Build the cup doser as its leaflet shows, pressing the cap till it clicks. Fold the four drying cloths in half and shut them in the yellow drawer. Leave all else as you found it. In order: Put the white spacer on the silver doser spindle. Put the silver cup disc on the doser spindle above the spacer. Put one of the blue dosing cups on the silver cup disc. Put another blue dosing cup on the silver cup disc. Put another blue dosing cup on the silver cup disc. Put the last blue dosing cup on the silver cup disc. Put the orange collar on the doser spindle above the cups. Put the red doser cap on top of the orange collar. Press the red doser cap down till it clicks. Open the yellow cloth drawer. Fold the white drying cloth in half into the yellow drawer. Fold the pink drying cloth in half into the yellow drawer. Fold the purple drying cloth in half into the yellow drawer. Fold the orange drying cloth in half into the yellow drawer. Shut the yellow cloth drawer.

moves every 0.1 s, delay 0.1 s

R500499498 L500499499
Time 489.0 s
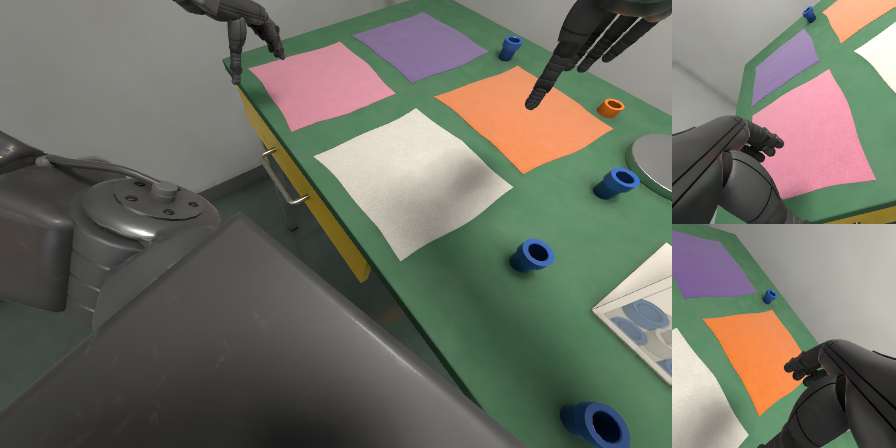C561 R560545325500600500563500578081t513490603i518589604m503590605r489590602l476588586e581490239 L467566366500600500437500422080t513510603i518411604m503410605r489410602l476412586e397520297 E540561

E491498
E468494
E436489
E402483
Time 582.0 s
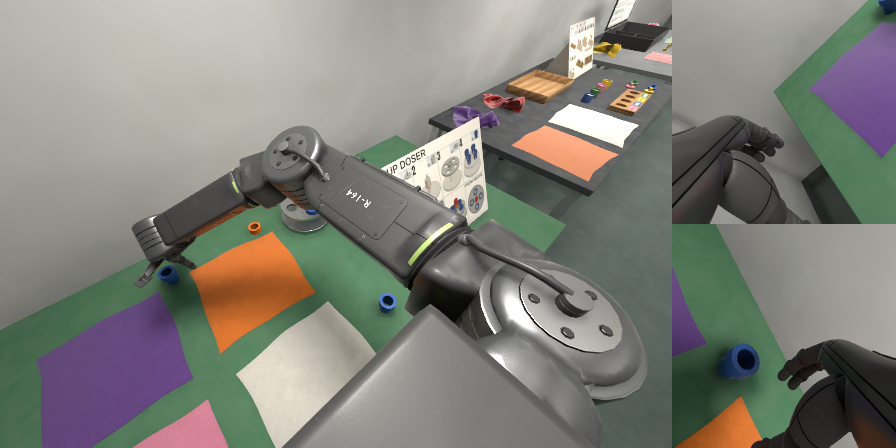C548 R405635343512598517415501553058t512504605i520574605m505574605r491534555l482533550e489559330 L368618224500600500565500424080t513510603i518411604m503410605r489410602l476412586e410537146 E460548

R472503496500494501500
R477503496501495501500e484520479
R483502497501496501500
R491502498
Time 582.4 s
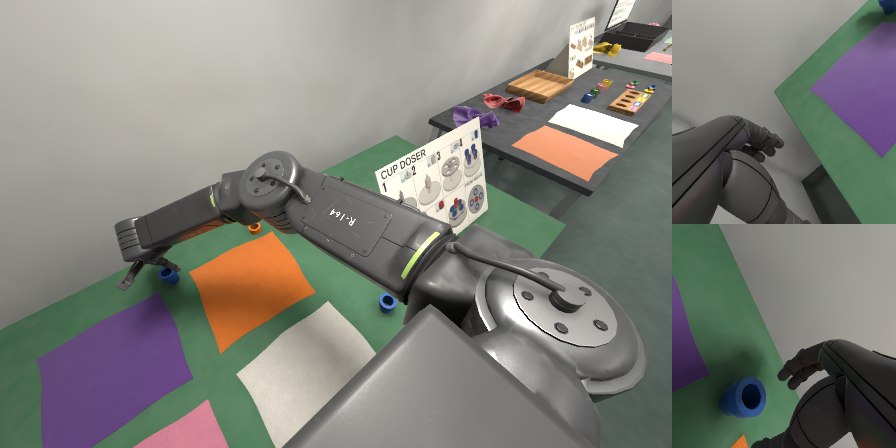C548 R395636341510598518411501546058t512504605i520574605m505574605r491534555l482533550e482564322 L368618224500600500565500424080t513510603i518411604m503410605r489410602l476412586e410537146 E460548

R496500499
hold
hold
hold
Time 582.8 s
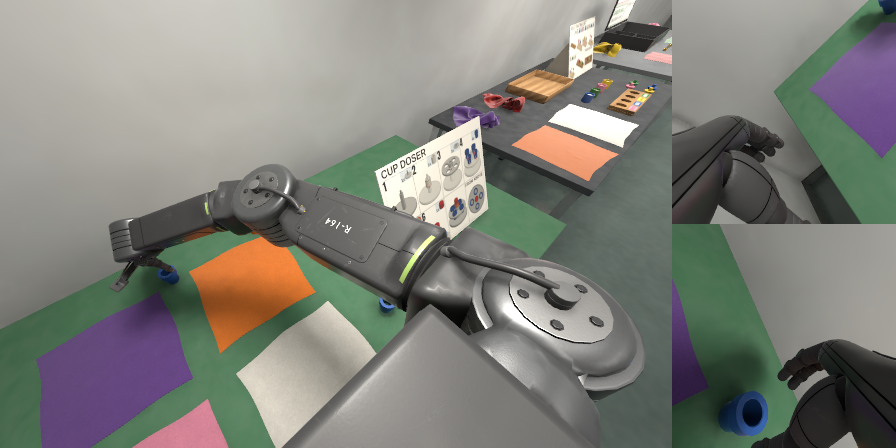C548 R392637341509598519411500545058t512504605i520574605m505574605r491534555l482533550e481567320 L368618224500600500565500424080t513510603i518411604m503410605r489410602l476412586e410537146 E460548

R502503500t500501500i500499500
R502506500t501507500i500496500m500497500r500500499l501500500e499510496
R502510500t500502500i500498500m500499500r500499500e498514494
R502513499m500499500r500499500e499516493
R502516499t500498500i500501500e497517491
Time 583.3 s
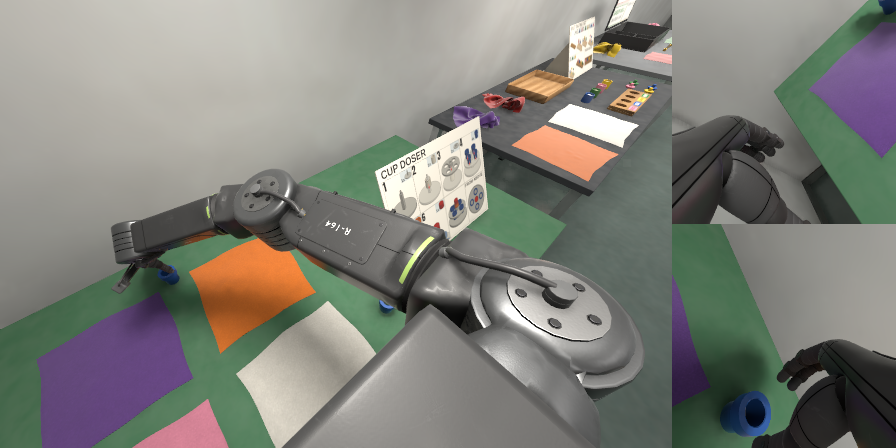C548 R392639341509598519411500545052t513508605i520572605m505573605r491534555l482533550e481569319 L368618224500600500565500424080t513510603i518411604m503410605r489410602l476412586e410537146 E460548

R502516499e498517491
R501514499r500501500e499515490
R502511500e498513492
R502507500
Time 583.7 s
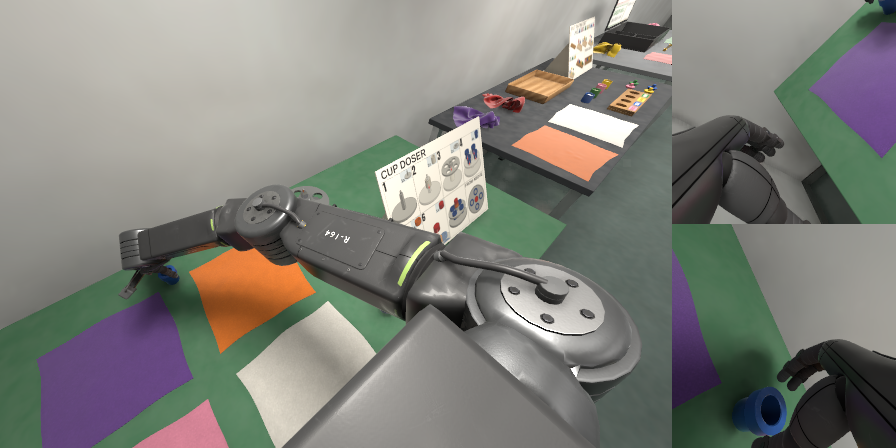C548 R392644341509598518411500545054t513506605i520573605m505573605r491533555l482533550e480574317 L368618224500600500565500424080t513510603i518411604m503410605r489410602l476412586e410537146 E460548

hold
hold
hold
hold
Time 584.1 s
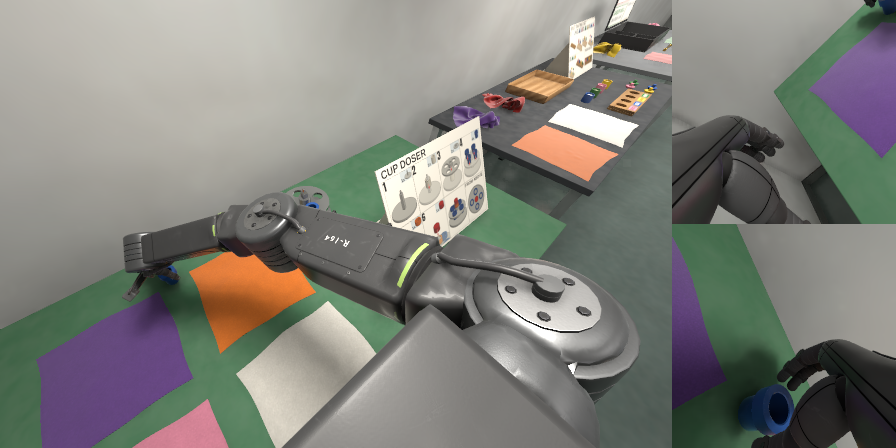C548 R392646341509598519411500545054t513506605i520573605m505573605r492534555l482533550e480576316 L368618224500600500565500424080t513510603i518411604m503410605r489410602l476412586e410537146 E460548

Rt500505500i500495500m500495500
hold
Ri500495500m500495500
Rt500504500i500495500m500495500
Rt500504500i500495500m500495500
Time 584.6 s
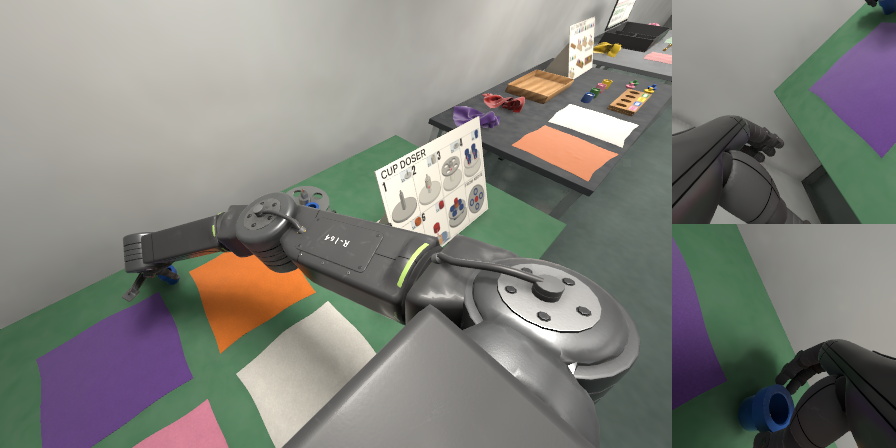C548 R392646341509598519411500545044t513511605i520567605m505568605r492534555l482533550e480576316 L368618224500600500565500424080t513510603i518411604m503410605r489410602l476412586e410537146 E460548

Rt500504500i500495500m500495500
Rt500504500i500495500m500495500
Rt500504500i500495500m500495500
Rt500499500i500501500m500495500
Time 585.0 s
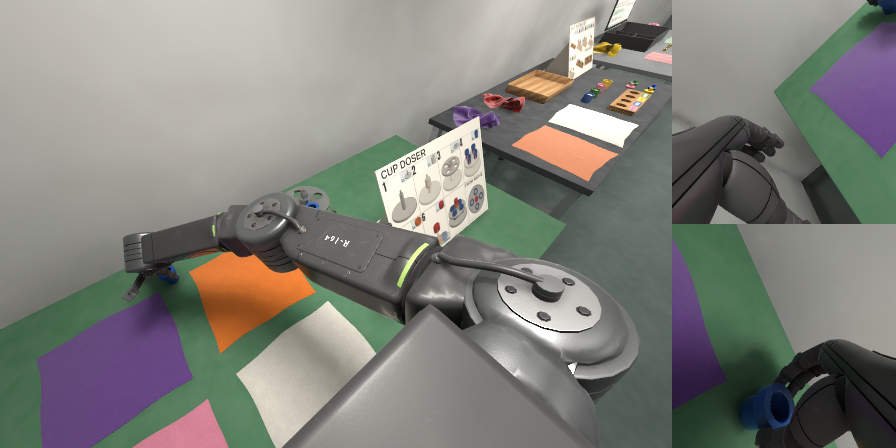C548 R392646341509598519411500545035t513514605i520562605m505561605r492534555l482533550e480576316 L368618224500600500565500424080t513510603i518411604m503410605r489410602l476412586e410537146 E460548

Rt500505499i500498499m500498499
Rt501515497i499493498m500495498r500500498l500500499
Rt502523495i499489498m500492497l500500498
Rt501518497i499492499m500493498r500500497
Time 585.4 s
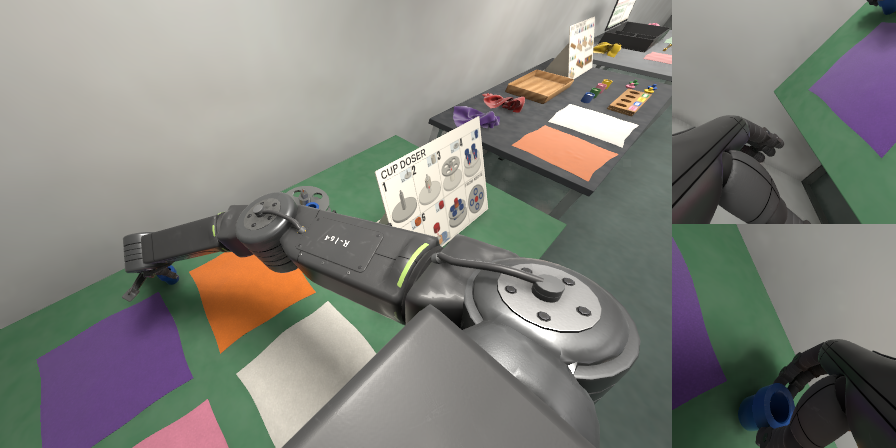C548 R392646341509598519411500545033t513515604i520561605m505560605r492534554l482533549e480576316 L368618224500600500565500424080t513510603i518411604m503410605r489410602l476412586e410537146 E460548

Rt501518496i499490498m500492497l501500498
Rr500500498l501500498
Rt501518496r500500498
Rt501519496r500500498l500500498
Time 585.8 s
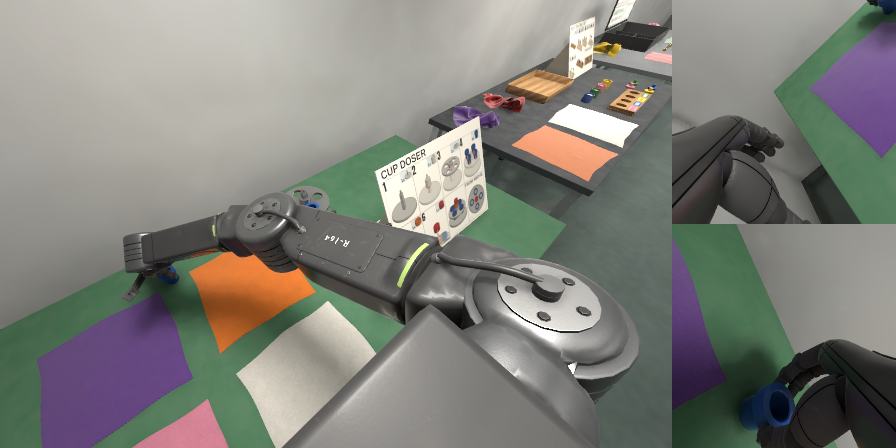C548 R392646341509598519411500545032t513516604i520561605m505560605r492534551l483533546e480576316 L368618224500600500565500424080t513510603i518411604m503410605r489410602l476412586e410537146 E460548

Rm500491498r500500498
Rt502520495i498489498m500491497r500500498l500500498
Rr500501498
Rt502521495l500501499
Rm500490497r500501499l500501499
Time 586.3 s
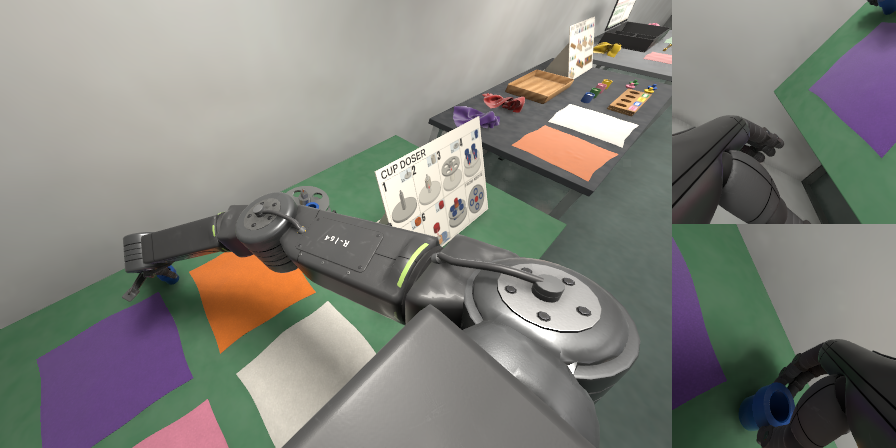C548 R392646341509598519411500545032t513516604i520561605m505560605r492534548l482534544e480576316 L368618224500600500565500424080t513510603i518411604m503410605r489410602l476412586e410537146 E460548

Rt502522494i499488497r500501499
Rl500501499
Rt502523494
Rm499489496r499501499
Ri498487497
Rt502524493
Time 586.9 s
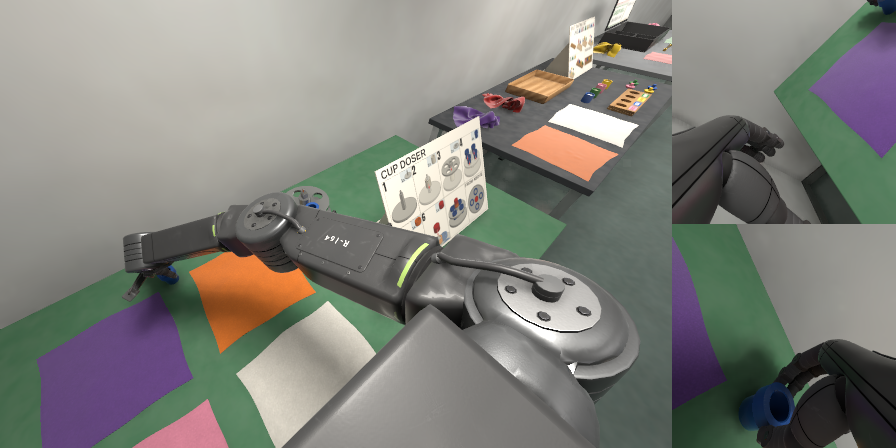C548 R392646341509598519411500545032t513516604i520561605m505560605r492535547l482535543e480576316 L368618224500600500565500424080t513510603i518411604m503410605r489410602l476412586e410537146 E460548

hold
R503498500
R503491500
R502482500e505496507
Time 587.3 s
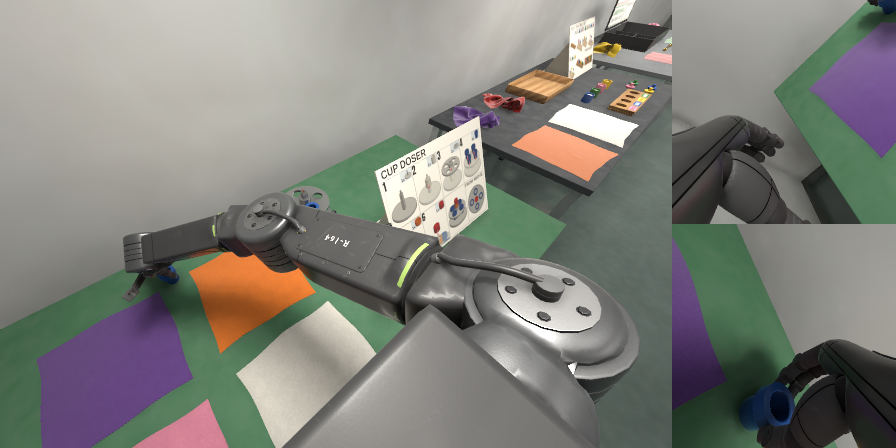C548 R392646341509598519411500545032t513516604i520561605m505560605r491536547l482535543e480576316 L368618224500600500565500424080t513510603i518411604m503410605r489410602l476412586e410537146 E460548

R502472499e508495511
R503466500e508493513
R506466502500502500500e510487515
R511470504500503500500e511484517
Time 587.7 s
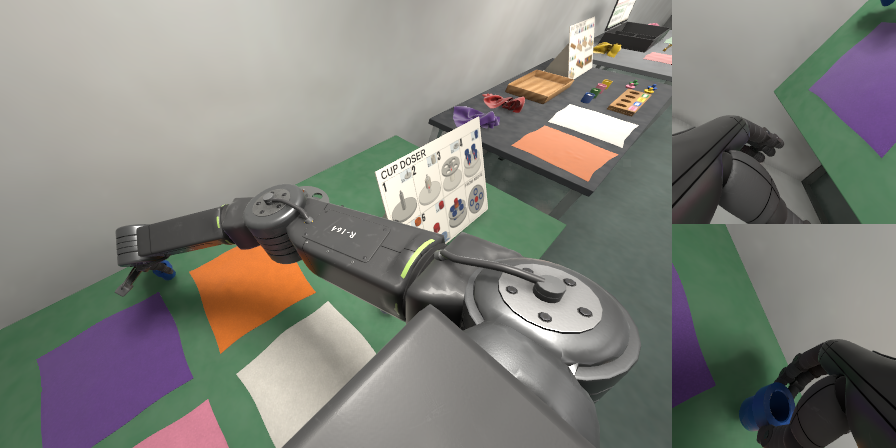C548 R393639341509598519411500545032t513516604i520561605m505560605r491536547l482535543e483574319 L368618224500600500565500424080t513510603i518411604m503410605r489410602l476412586e410537146 E460548

R522476509500505500500
R532479514500505500500
R543482519500506500500
R551484523500506500500 L502499500
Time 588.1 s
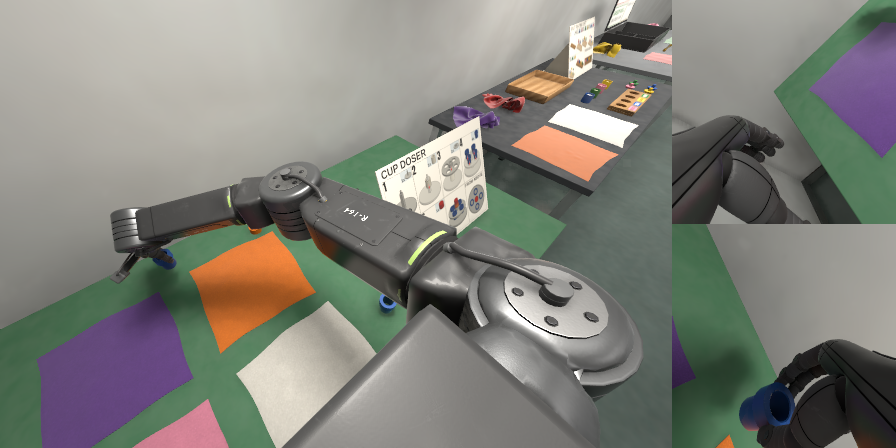C548 R398630343510598519413499549032t513516604i520561605m505560605r491536547l482535543e489569327 L368618224500600500565500424080t513510603i518411604m503410605r489410602l476412586e410537146 E460548

R557487526499506500500
R560489529499506500500
R560492530499506499500
R558494530500506499500
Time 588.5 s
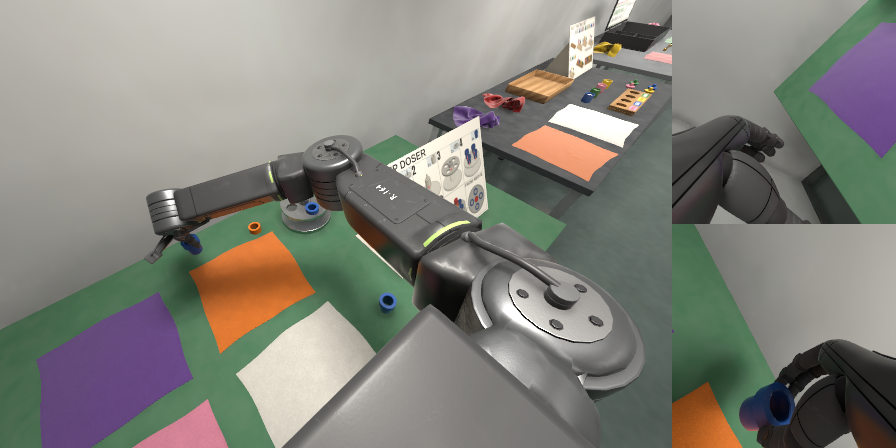C548 R415625352510598518416499554032t513516604i520561605m505560605r491536547l482535543e504565339 L368618224500600500565500424080t513510603i518411604m503410605r489410602l476412586e410537146 E460548

R553497530500506499500
R549499529499505499500
R546500530499505499500
R544500530499505500500
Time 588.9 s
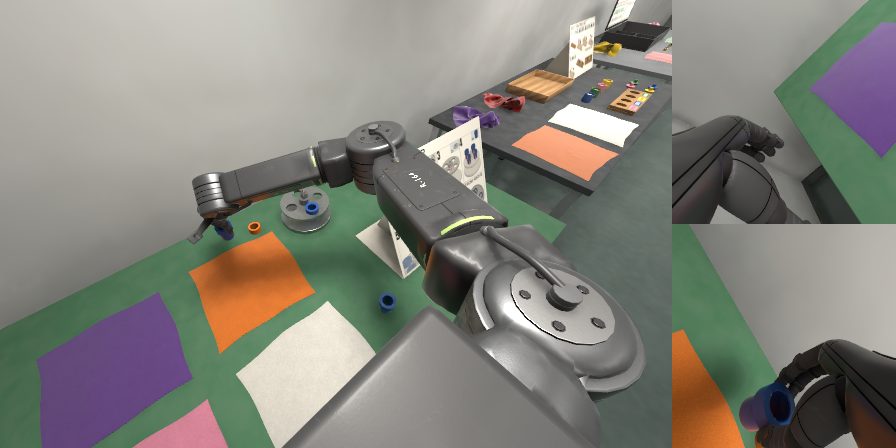C548 R432624362512598517420499560032t513516604i520561605m505560605r491536547l482535543e520563345 L368618224500600500565500424080t513510603i518411604m503410605r489410602l476412586e410537146 E460548

R543499531500505500500
R543499531500504500500
R543499532500504500500
R542500533500504500500
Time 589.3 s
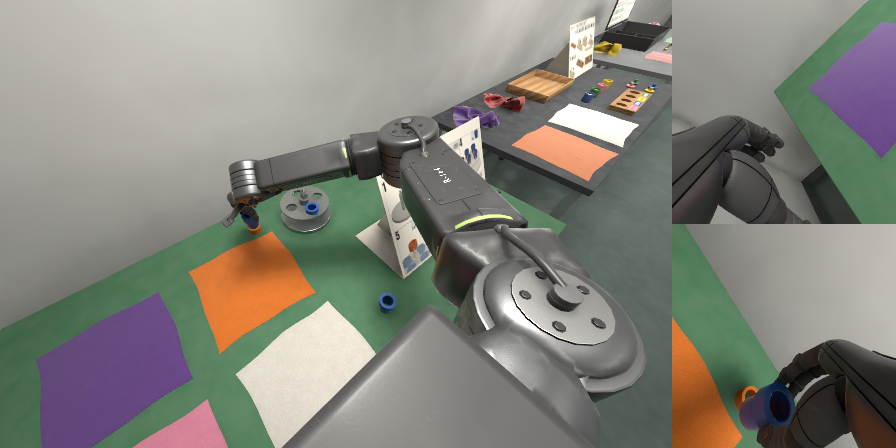C548 R446624372513598516423499564032t513516604i520561605m505560605r491536547l482535543e532562347 L368618224500600500565500424080t513510603i518411604m503410605r489410602l476412586e409537146 E460548

R539500532500504500500
R535500530500504499500
R529499524500503499500
R522499519
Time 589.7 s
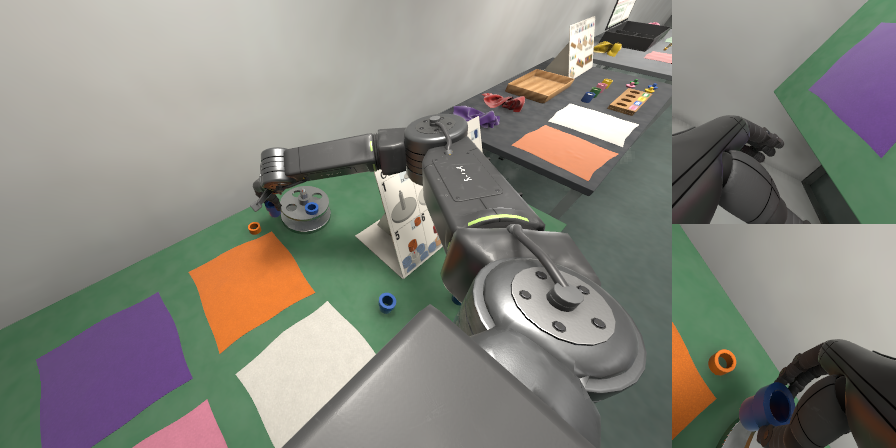C548 R458624383513598516426499567032t513516604i520561605m505560605r491536547l482535543e542561348 L368618224500600500565500424080t513510603i518411604m503410605r489410602l476412586e409537146 E460548

R514499511500502500500
hold
hold
hold
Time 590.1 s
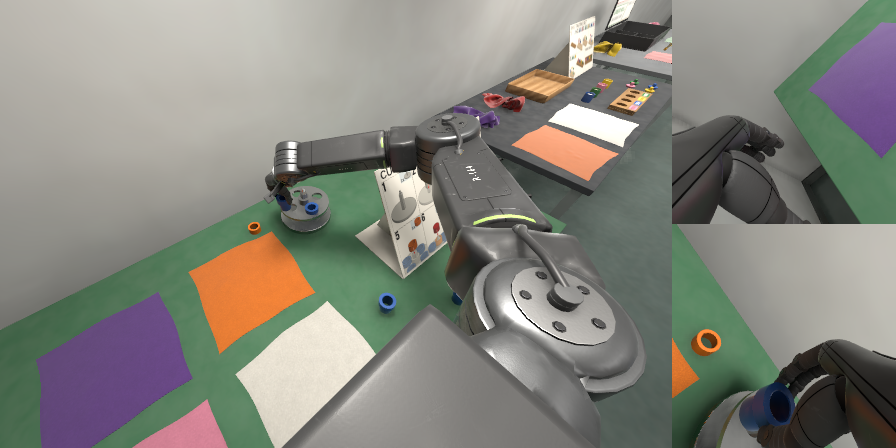C548 R464624388514598515427500569032t513516604i520561605m505560605r491536547l482535543e546561347 L368618224500600500565500424080t513510603i518411604m503410605r489410602l476412586e409537146 E460548

R501500500
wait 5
R500499499t501523494
hold
hold
hold
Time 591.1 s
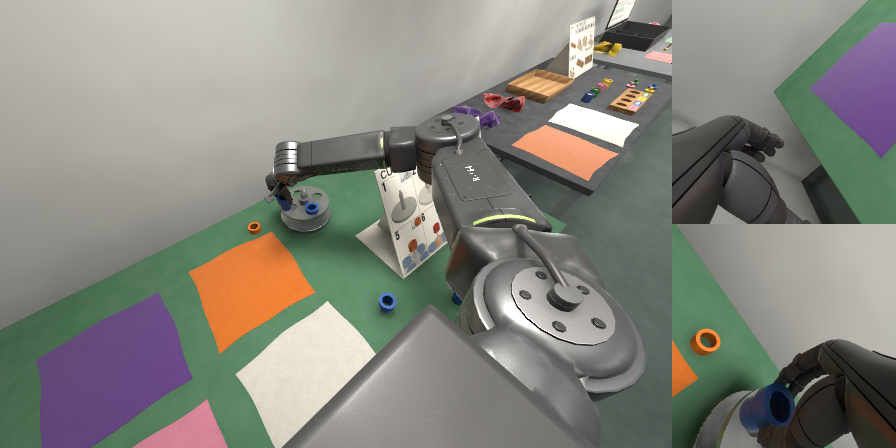C548 R464624388514598515427500569032t512516604i520561605m505560605r491536547l482535543e546561347 L368618224500600500565500424080t513510603i518411604m503410605r489410602l476412586e409537146 E460548

hold
Re497489501
Re493480502
Re489472502 Le499500501
R501500499e487470501
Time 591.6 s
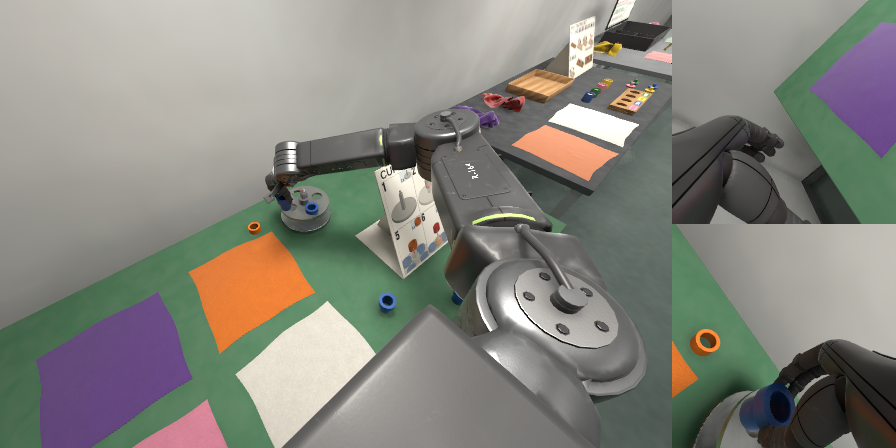C548 R464624388514598515427500569032t512516604i520561605m505560605r491536547l482535543e545558348 L368618224500600500565500424080t513510603i518411604m503410605r489410602l476412586e409537146 E460548

Re485468500
R501499500500500500500e482468499
Re481470498
R502498500
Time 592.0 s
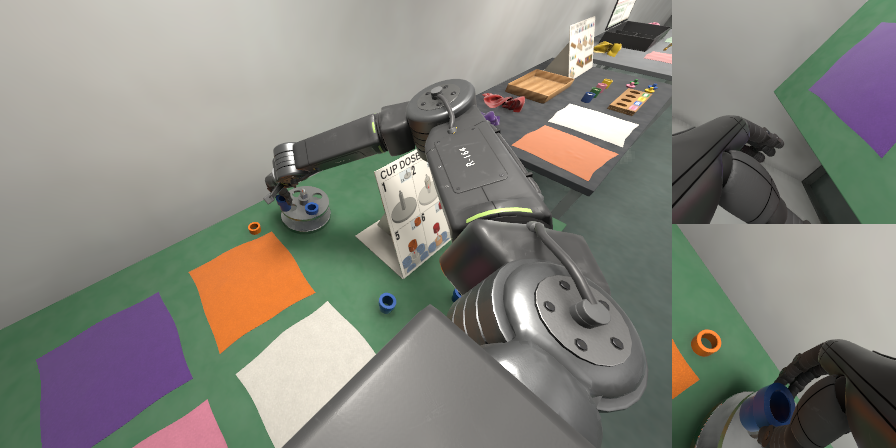C548 R464624388514598515427500569032t512516604i520561605m505560605r491536547l482535543e541548348 L368618224500600500565500424080t513510603i518411604m503410605r489410602l476412586e409537146 E460548

hold
hold
hold
hold
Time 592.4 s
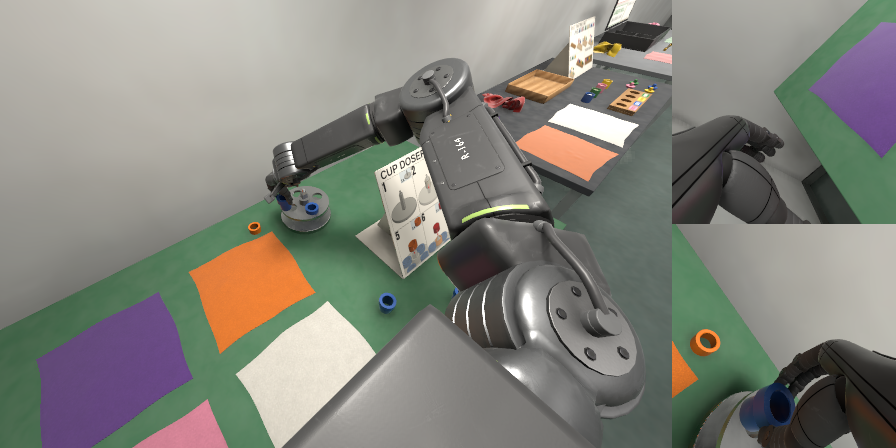C548 R464624388514598515427500569032t512516604i520561605m505560605r491536547l482535543e538543347 L368618224500600500565500424080t513510603i518411604m503410605r489410602l476412586e409537146 E460548

R502500502
R504500505500500501500
R506502509500500502500e506508501
R508503512500500503500e509511501
R509506513500500503500e510514501
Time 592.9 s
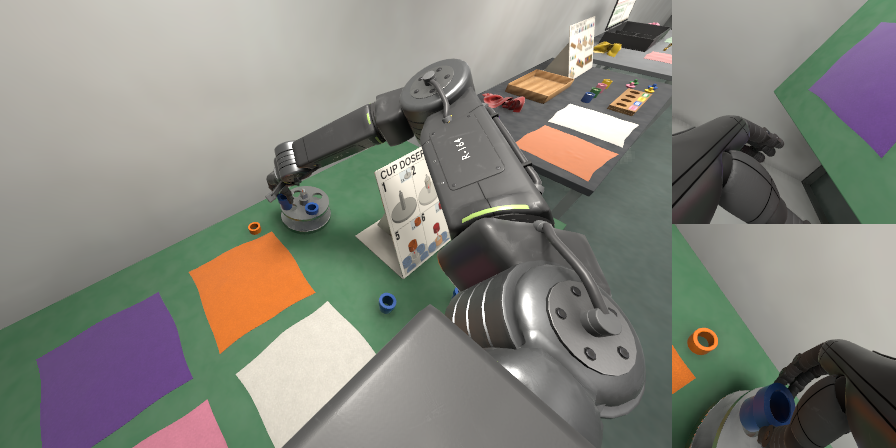C548 R465624389513598515427499569032t512516604i520561605m505560605r491536547l482535543e539544348 L368618224500600500565500424080t513510603i518411604m503410605r489410602l476412586e409537146 E460548

R508507511500500504500e509514501
R506509508e506514501
R504509504500500503500e505515501
R502509502e504512500
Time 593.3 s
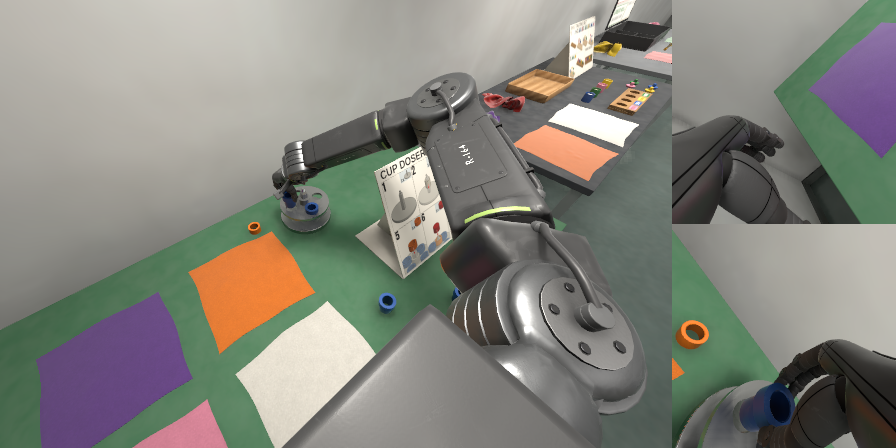C548 R466627393510598515427497569032t512516604i520561605m505560605r491536547l482535543e542548348 L368618224500600500565500424080t513510603i518411604m503410605r489410602l476412586e409537146 E460548

R502507501e503510500
R502505500e502508500
hold
hold
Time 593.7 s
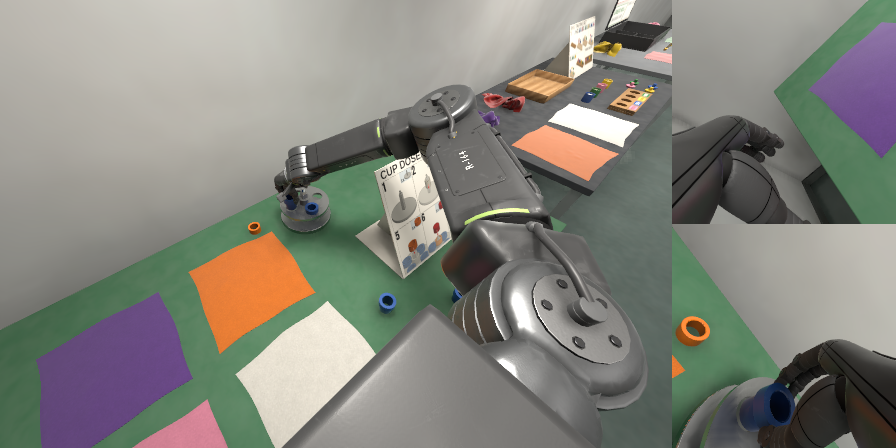C548 R467630394508599515427496569032t512516604i520561605m505560605r491536547l482535543e543552348 L368618224500600500565500424080t513510603i518411604m503410605r489410602l476412586e409537146 E460548

hold
hold
R500499500
R499500500
R499501500
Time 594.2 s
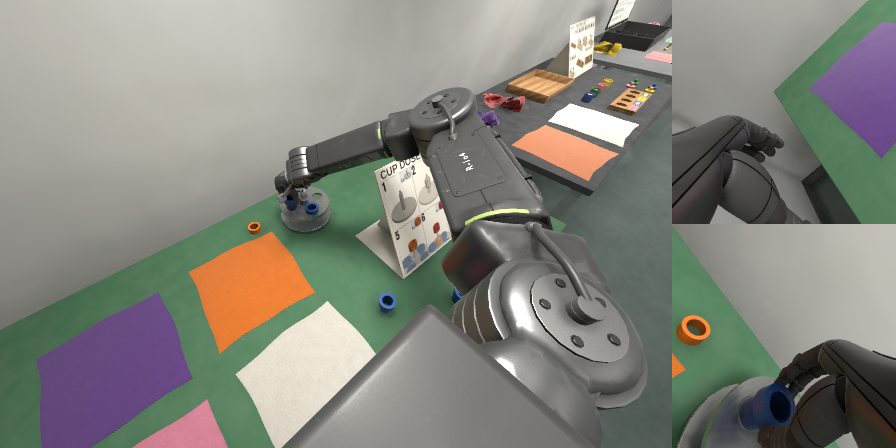C548 R467630394508599515427496569032t512516604i520561605m505560605r491536547l482535543e543552348 L368618224500600500565500424080t513510603i518411604m503410605r489410602l476412586e409537146 E460548

hold
R500502500
R501502500
R501502499
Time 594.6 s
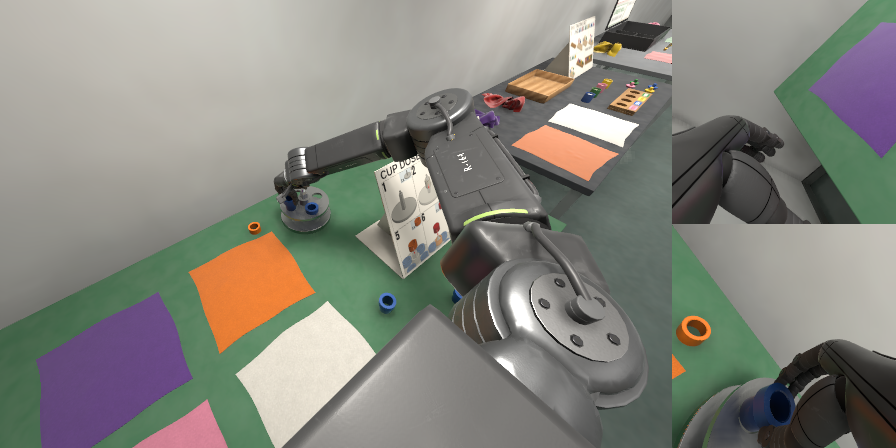C548 R466631394508599515427496569032t512516604i520561605m505560605r491536547l482535543e543553348 L368618224500600500565500424080t513510603i518411604m503410605r489410602l476412586e409537146 E460548

R501502499
R501502499
R501503500
R501504500
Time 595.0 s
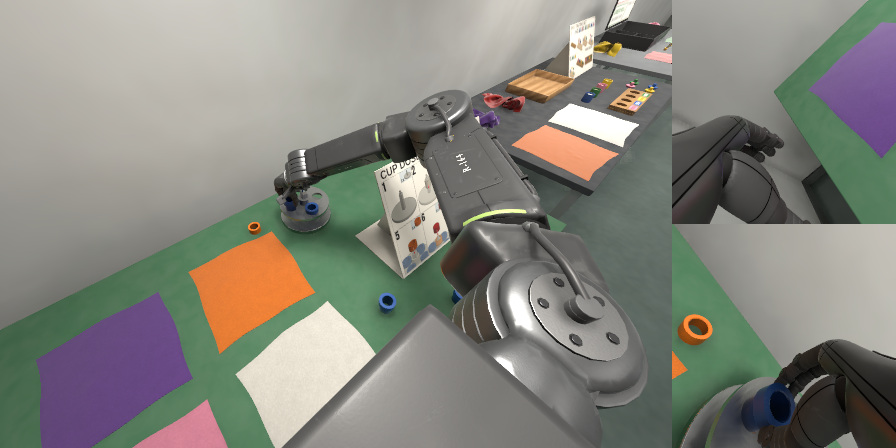C548 R466631394508599515427496569032t512516604i520561605m505560605r491536547l482535543e542553348 L368618224500600500565500424080t513510603i518411604m503410605r489410602l476412586e409537146 E460548

R501504500t503523494i499486496m500490497
R501505499
R501505499
R501505499
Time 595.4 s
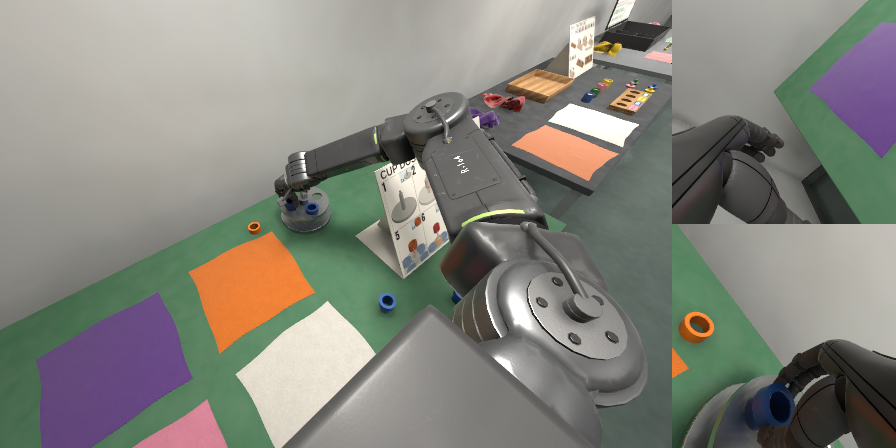C548 R466633394508599515427496569032t512516604i520561605m505559605r491536547l482535543e542554348 L368618224500600500565500424080t513510603i518411604m503410605r489410602l476412586e409537146 E460548

R501504499
R501504499
R501504499
R501504499
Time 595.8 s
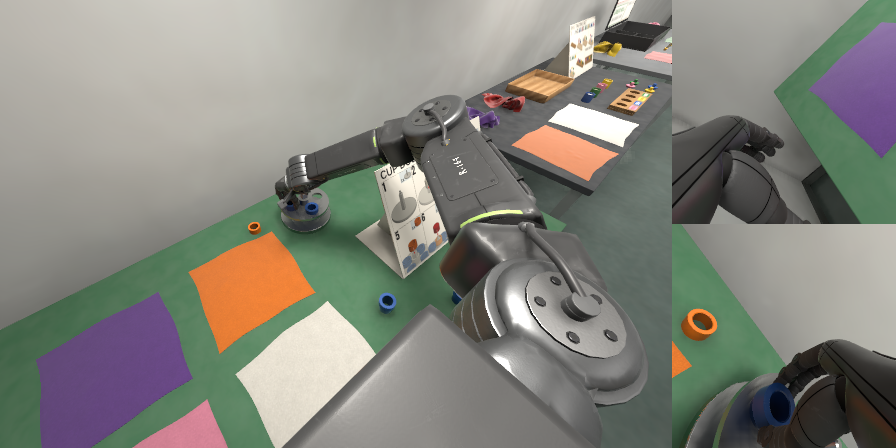C548 R466635394508599515427496569032t512516604i520561605m505559605r491536547l482535543e541555348 L368618224500600500565500424080t513510603i518411604m503410605r489410602l476412586e409537146 E460548

R501504499
R501503499
R501502500
hold
